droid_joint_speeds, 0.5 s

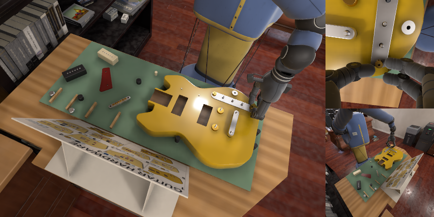R joints 124 -12 -111 96 -58 30 4, 589 323 63, 0 0 -100, -96 -28 0, 15, tips 0 -20 159, 15 18 160, -15 17 159. Torso joints 552. Base. Camera 1154 244 716, -47 -24 -85, -56 82 8

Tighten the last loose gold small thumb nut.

[0.16, -0.05, -0.16, 0.05, 0.27, 0.09, -1.25, 0.91, 0.000, 0.000, 0.000, 0.000, 0.000, 0.000, 0.000, 0.000, 0.000, -0.001, 0.000, 0.000, 0.000]
